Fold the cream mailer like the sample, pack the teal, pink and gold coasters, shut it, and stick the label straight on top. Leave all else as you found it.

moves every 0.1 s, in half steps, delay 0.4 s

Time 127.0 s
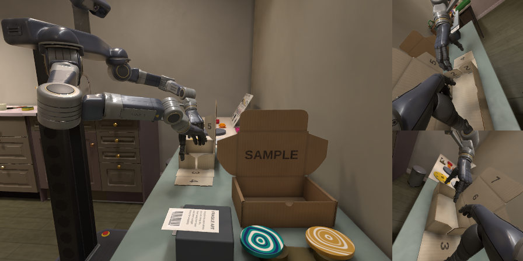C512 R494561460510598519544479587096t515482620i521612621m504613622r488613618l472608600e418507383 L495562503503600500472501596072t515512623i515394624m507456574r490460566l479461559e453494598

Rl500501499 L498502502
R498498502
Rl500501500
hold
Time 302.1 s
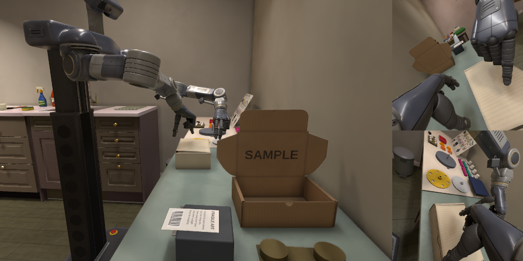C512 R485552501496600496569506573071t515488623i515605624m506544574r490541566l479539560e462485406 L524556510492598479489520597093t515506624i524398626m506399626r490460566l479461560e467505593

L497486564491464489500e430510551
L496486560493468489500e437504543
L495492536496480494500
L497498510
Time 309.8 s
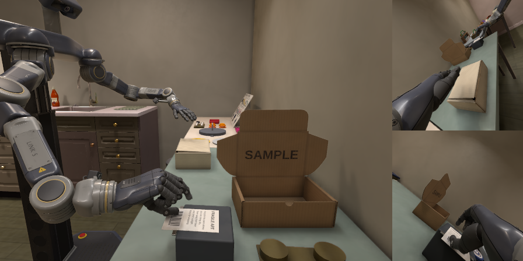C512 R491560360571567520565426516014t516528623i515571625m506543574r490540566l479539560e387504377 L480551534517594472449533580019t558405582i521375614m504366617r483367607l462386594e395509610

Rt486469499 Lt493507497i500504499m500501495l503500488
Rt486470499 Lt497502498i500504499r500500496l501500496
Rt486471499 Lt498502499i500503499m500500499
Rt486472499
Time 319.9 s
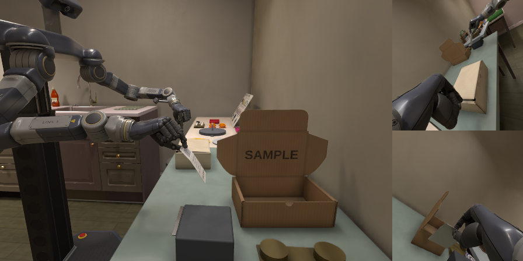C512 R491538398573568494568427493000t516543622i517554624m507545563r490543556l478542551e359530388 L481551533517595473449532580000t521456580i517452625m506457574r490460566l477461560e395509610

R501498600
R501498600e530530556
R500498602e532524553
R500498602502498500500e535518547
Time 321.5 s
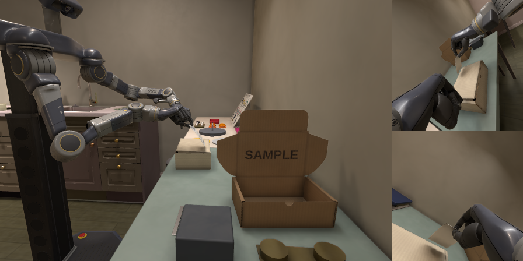C512 R493540489573568497568427494000t516543622i517554624m507545563r490543556l478542551e397544429 L481551534517595473449532580000t521456580i517452625m506457574r490460566l477461560e395509610

hold
hold
hold
hold
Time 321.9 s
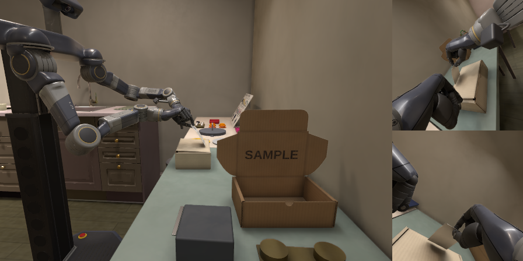C512 R494542499573568497568427494000t516543622i517554624m507545563r490543556l478542551e401542433 L481551534517595473449532580000t521456580i517452625m506457574r490460566l477461560e395509610

hold
hold
R502506496 L524502474500502500500
R506512496500502500500 L552506450500504500500
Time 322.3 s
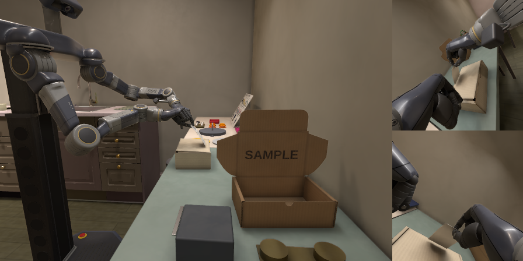C512 R494542499573568498568427494000t516543622i517554624m507545563r490543556l478542551e401542433 L481551534517595473449532580000t521456580i517452625m506457574r490460566l477461560e395509610

R508514497 L565508439500504500500
R502510498 L565508439500504500500e572496445
R488508499 L559506440500504498500e569494441
R478510500 L555506440e563498436
R478514498 L547512437500502498500e553502434
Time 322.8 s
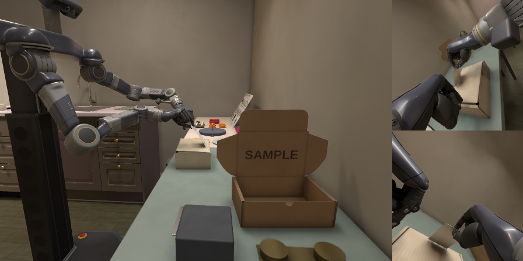C512 R495544499573568497568427494000t516543622i517554624m507545563r490543556l478542551e401542433 L488552527516595472451532581000t521456580i517452625m506457574r490460566l478461560e405509603

R482516497 L539518433e547504433
R484518499 L527522430500502498500e539506437
R484520501 L515526431
R482526499 L503524456
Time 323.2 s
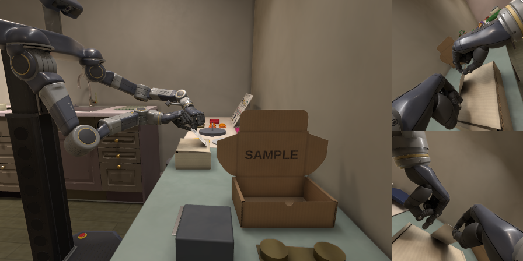C512 R493546499573568497568427494000t516543622i517554624m507545563r490543556l478542551e399544433 L501554514516595472453532582000t521456580i517452625m506456574r490460566l478461560e419509589

R482530499 L495522486
R484528501 L496516502
R488524501 L498514502
R492520499 L498514500
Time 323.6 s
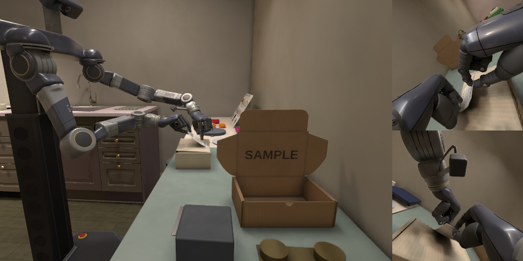C512 R490550499573568497568427494000t516543622i517554624m507545563r490543556l478542551e396545433 L507559501515595471454533583000t521456580i517452625m506456574r490460566l478461560e425510580

R494516498 L496516500
R496512498 Li500502500
R498510500
L498498498i500501500
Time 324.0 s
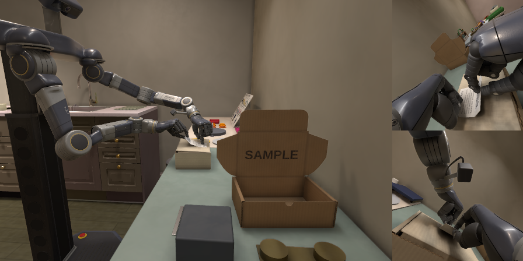C512 R487556499573568497568427494000t516543622i517554624m507545563r490543556l478542551e393547433 L507563499516594471454533583000t521456580i517452625m506456574r490460566l478461560e424512577

L492486499
L468484500
L448490500e481492541
L460502501e486498525
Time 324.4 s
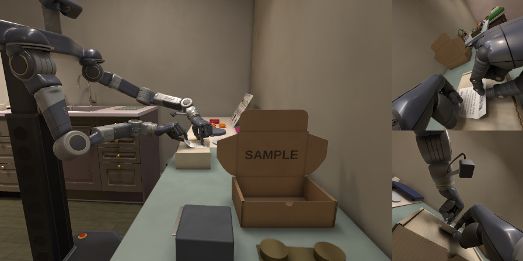C512 R486559499573568497568427493000t515542622i517554624m507545563r490543556l478542551e392548433 L507564499516594471454533582000t521456580i517453624m506456574r490460566l478461560e424513577

L484510501
Rt502507498 L496520498
R500500498t502505498i501495498 L500520498
R498494498t500502499i500498499 L498520502
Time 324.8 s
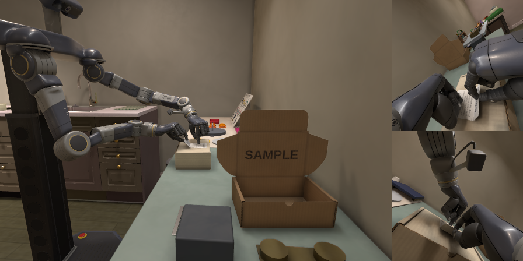C512 R486559499573568497568427493000t515542622i517554624m507545563r490543556l478542551e391548433 L501562499516594471454533583000t521456580i517453624m506456574r490460566l478461560e422512583

R498490500t500499500i500501500
Rt499499499i499503500 Li500498501
R498494500t499498499i499504500 Li500498501
Li499497501
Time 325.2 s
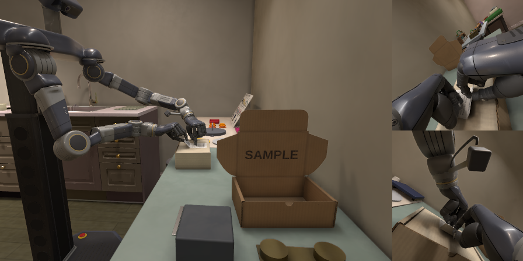C512 R486560499573568497568427494000t516542623i517554624m507545563r490543556l478542551e392547433 L499563499516594470454534582000t521456580i518454624m506456574r490460566l478461560e420513583

Ri500501500
R494492500 Li499497501
R488488499
R484484499t500503499 Li499496501
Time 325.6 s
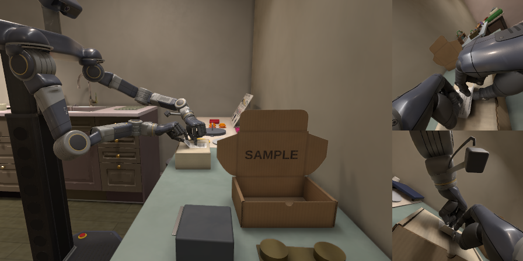C512 R486559499573568497568427494000t516538623i516556623m507545563r490543556l478542551e392547433 L499564499516594470454534582000t521456580i518454624m506456574r490460566l478461560e420514583

R480480501t500505498
R478478502t500506498e496502496 L498518500
R476476502t500507497e496500496 Li499495502
R474472502t500508497
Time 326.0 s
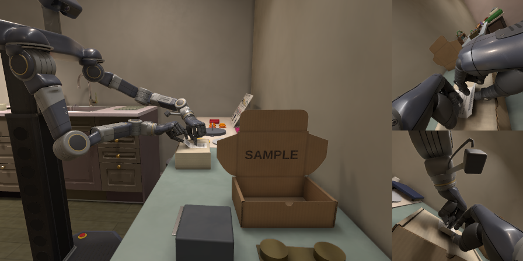C512 R486558499573568497568427494001t516534624i516557623m507545563r490543556l478542551e391548433 L499564499516594470454534582000t521456580i517454624m506456574r490460566l478461560e420514583

R468472502 Li499494502
R462480499t500497501i500503501m500500502r500498504l500499501
R462484499t500492503i499505502m500499507r500499504l501498505
R476490498t500492503m500499505r500497504l500498504 Li499496501
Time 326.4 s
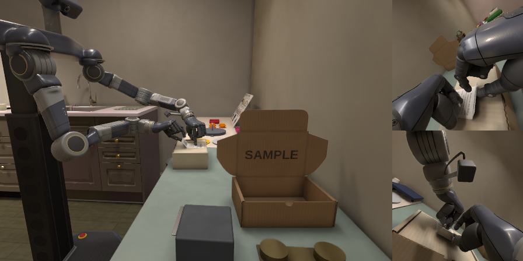C512 R483556498573568497568427493003t515532624i516557623m507545563r490543556l478542551e390548432 L499564499516594470454534582000t521456580i518454624m506456574r490460566l478461560e420514583

R492496497t500494502i499503501m500498506r500499505l501498504
Rm500498504r500499505l500499504
Ri500501500l501500504 Li499494502
Rm500500502
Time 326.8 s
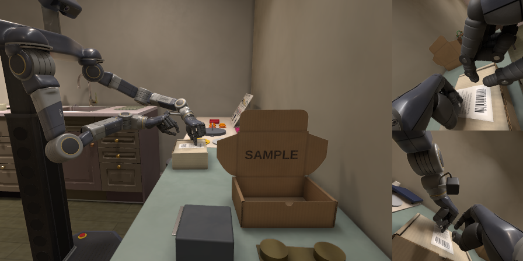C512 R474550499573568497568427494000t515537623i516559624m507544565r490541559l478541552e385550432 L499564499516594470454534582000t521456580i517452625m506456574r490460566l478461560e420514583

Rr500500502
Rm499501501r500500501l500500501
R502502498m499501501
Rm500501501
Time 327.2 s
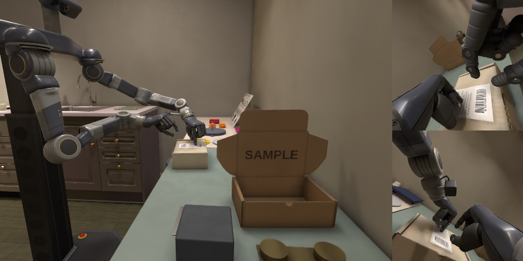C512 R473550499573568497568427494006t515531625i515562625m507542571r490540564l478539558e384550432 L499564499516594470454534582000t521456580i517453624m506456574r490460566l478461560e420514583

Rm500501502
R502500500
hold
R498498478t499492500i499508500 L500512500
R494494439500500502500t499483500i499516500e401524505 L500504500i498494502
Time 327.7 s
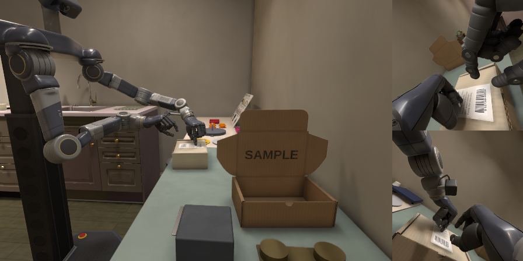C512 R474550499573568497568427494007t515531625i516563625m506543573r490540566l479539560e384550432 L499564499516594470454534582000t521456580i517452624m506456574r490460566l478461560e420514583

R492492415500496504500t500476500i500524500e340528546 L500494498
R491490409495492508500t500474500i500526500e333512584 L500484498
R489488411491488509500t501475499i500523499e379496583 L492476499i499499500
R488488413491486509500t500480498i500519498e432490547 L470482502500496500500i500502499
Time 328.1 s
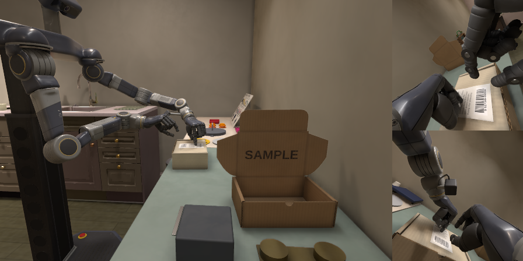C512 R474550496573568497568427494013t515527625i515567625m506543574r490540566l479539560e375552432 L499564499516594470454534582000t521456580i517452625m506456574r490460566l478461560e420514583

R490492415491486509500e469494510 L448492500500494500500i501503499
R492494413489486509500e490498493 L454504497500496500500
R493494411489486511500e503502490 L478516496
R493494427491488509500e509502493 L496522498
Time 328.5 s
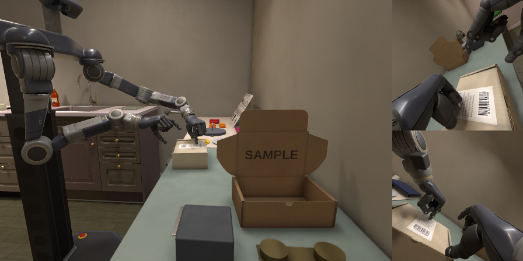C512 R472548476568573499573432501060t515496625i515598625m506543574r490540566l479539560e348553447 L498561499516594471454533582000t521456580i517450625m506456574r490460566l478461560e420511586

R497496464 L498518498
L498512500
hold
L498500502i499498501
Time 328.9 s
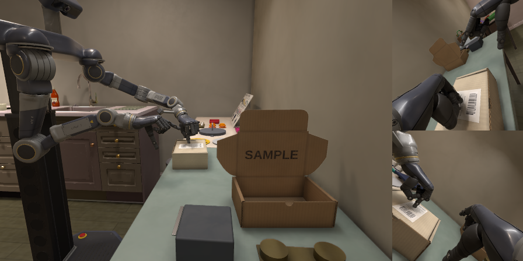C512 R470547458563578500577438513072t515488623i515606624m506543574r490540566l479539560e347553446 L491563499517594472452533581000t521456580i518454624m506456574r490460566l478461560e417512589

L498486500i499498501
L484476501
L454478501e492470531
L444492500i500499500
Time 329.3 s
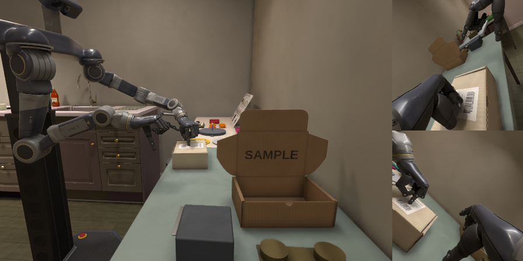C512 R470547456562579500578439515072t515488623i515606624m506543574r490540566l479539560e347553446 L491564499517594471452533581000t521456580i518453624m506456574r490460566l478461560e417512589

L466510499i500499500
L488522497i500499500
L500522498
L500512500i500498501
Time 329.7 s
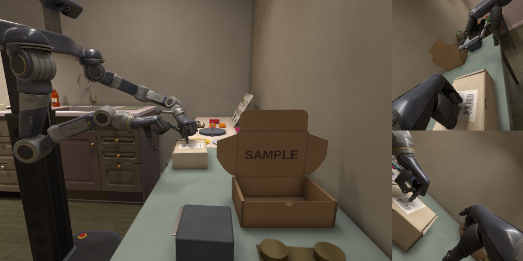C512 R471547456562579500578439515072t515488623i515606624m506543574r490540566l479539560e347553446 L487561499517595472452533581000t521456580i517452624m506456574r490460566l478461560e416509593

L498504500i500498501
L498498500
L498484498i499498501
L495464508
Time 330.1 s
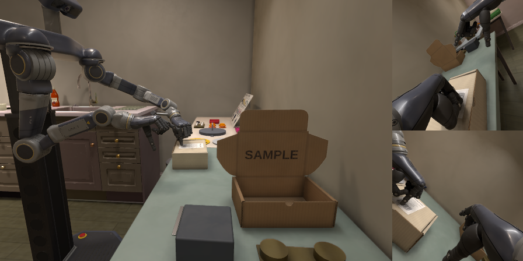C512 R470547456562579500578439515072t515488623i515606624m506543574r490540566l479539560e347553446 L483564499517594472452533581000t521456580i518454624m506456574r490460566l478461560e414510594

L490440531e490462533
L484434557502496500500i500499500e476454548
L481446573504492502500e464458553
L478464583504488504500e452466553
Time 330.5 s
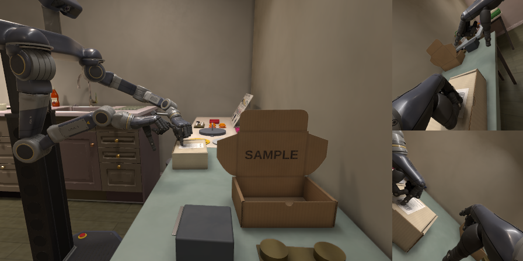C512 R470547456562579500578439515072t515488623i515606624m506543574r490540566l479539560e347553446 L483563499516594472452533581000t521456580i518452624m506456574r490460566l478461560e415510594

L477476591504484504500i500498501e442472552
L477484597506484504500i500498501e436478547
L475488598506486504500e433482543
L480488577504488502500
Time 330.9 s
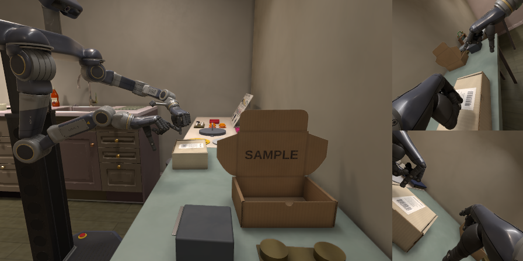C512 R470547456562579500578439515072t515488623i515606624m506543574r490540566l479539560e347553446 L480550512517595474448531580000t521456580i518454624m506456574r490460566l478461560e407499606

L489494537
hold
L500500498
hold
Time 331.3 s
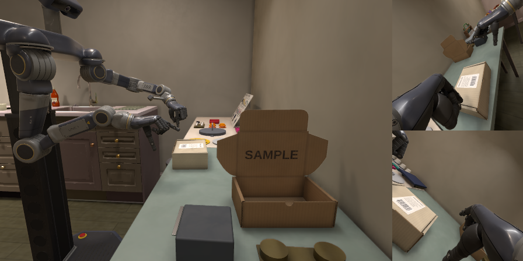C512 R470547456562579500578439515072t515488623i515606624m506543574r490540566l479539560e347553446 L476547531517596479439527575000t521456580i518452624m506456574r490460566l478461560e395495614

hold
hold
R494498500
R494496498
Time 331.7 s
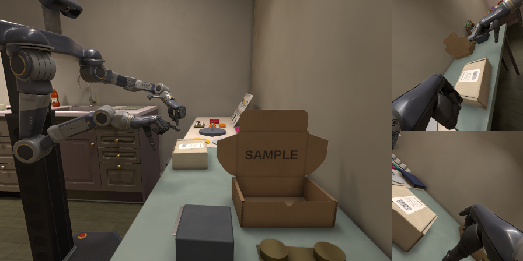C512 R470547456562579500578439515072t515488623i515606624m506543574r490540566l479539560e348553446 L475546536517596480437526573000t521456580i518452625m506456574r490460566l478461560e392495616

R496498498
hold
hold
hold
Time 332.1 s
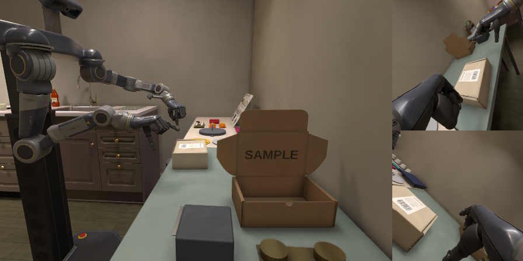C512 R470547456562579500578439515072t515488623i515606624m506543574r490540566l479539560e347553446 L474546536517596480437526573000t521456580i518452625m506456574r490460566l478461560e392495616

Lt500500505i499494502m500500502r500500501
Lt498505525i499477505m499498517r500501510l501501503
Lt496527542i500463504m498479540r499496532l501503520
Lt494551536i502455499m498456546r497465552l498481544
Lt496548519i504463495m499446532r495438544l492448543
Lt498532502i504478495m500457511r497444523l492436522
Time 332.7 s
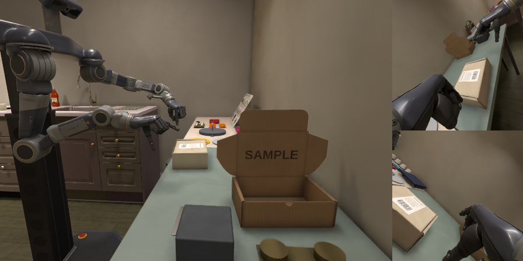C512 R470547456562579500578439515072t515488623i515606624m506543574r490540566l479539560e347553446 L474546536517596480437526573000t521456588i517445627m506457579r490461568l478461561e392495616

Lt500514498m500476501r501464503l497455500
Lt500506499r502485498l501481494
Lm500496500l501492496
hold
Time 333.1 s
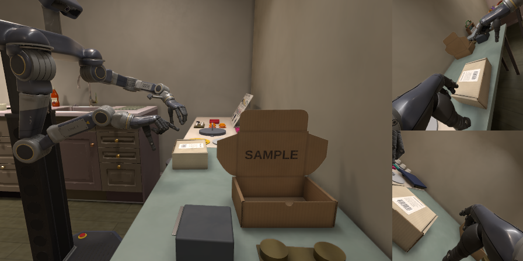C512 R470547456562579500578439515072t515488623i515606624m506543574r490540566l479539560e347553446 L474546536517596480437526573089t515507624i520401626m504404626r486408623l472417610e392495616

Lr500499500
hold
hold
hold
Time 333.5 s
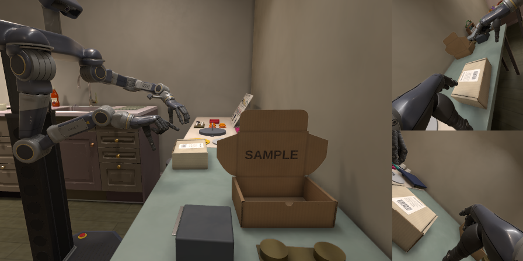C512 R470547456562579500578439515072t515488623i515606624m506543574r490540566l479539560e347553446 L474546536517596480437526573096t515512623i521399626m504394625r488394621l472398603e392495616

hold
hold
hold
hold
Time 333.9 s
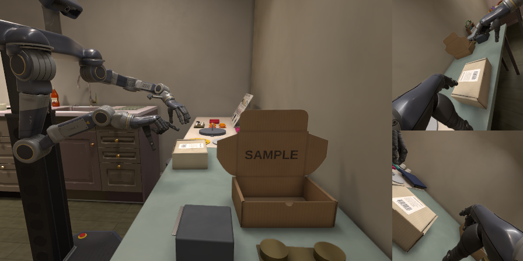C512 R470547456562579500578439515072t515488623i515606624m506543574r490540566l479539560e347553446 L474546536517596480437526573096t515512623i521399626m504394625r488393622l472396603e392495616

hold
hold
hold
hold
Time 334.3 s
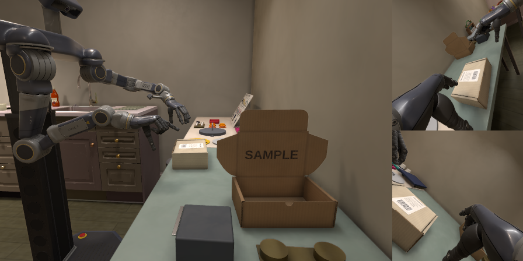C512 R470547456562579500578439515072t515488623i515606624m506543574r490540566l479539560e347553446 L474546536517596480437526573096t515512623i521399626m504394625r488393622l472396603e392495616

done
